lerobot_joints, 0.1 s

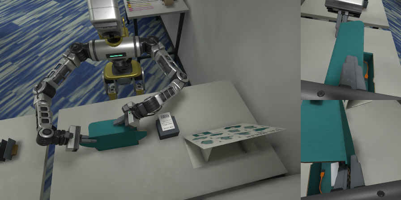R joints 79 39 -70 61 128 -79 -73, 565 -148 194, -1 82 -58, 100 1 0, 2. L joints 79 26 -60 80 110 -68 -43, 521 -21 266, 3 -82 -57, -100 0 -5, 0. Torso joints 418. Base. Camera 863 99 979, -53 7 -84, 14 99 0
{"right_j1.pos": 78.9, "right_j2.pos": 39.0, "right_j3.pos": -69.5, "right_j4.pos": 60.8, "right_j5.pos": 127.8, "right_j6.pos": -79.1, "right_j7.pos": -73.0, "right_grip.pos": 2, "left_j1.pos": 79.2, "left_j2.pos": 26.0, "left_j3.pos": -60.2, "left_j4.pos": 79.7, "left_j5.pos": 109.6, "left_j6.pos": -68.5, "left_j7.pos": -43.0, "left_grip.pos": 0, "t1.pos": 418.3, "forward.pos": 0.0, "left.pos": 0.0, "turn_left.pos": 0.0}

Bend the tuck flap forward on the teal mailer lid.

{"right_j1.pos": 78.9, "right_j2.pos": 38.9, "right_j3.pos": -69.5, "right_j4.pos": 60.3, "right_j5.pos": 128.1, "right_j6.pos": -79.1, "right_j7.pos": -72.1, "right_grip.pos": 0, "left_j1.pos": 77.0, "left_j2.pos": 27.4, "left_j3.pos": -61.9, "left_j4.pos": 82.0, "left_j5.pos": 109.5, "left_j6.pos": -66.5, "left_j7.pos": -43.9, "left_grip.pos": 0, "t1.pos": 418.0, "forward.pos": 0.0, "left.pos": 0.0, "turn_left.pos": 0.0}
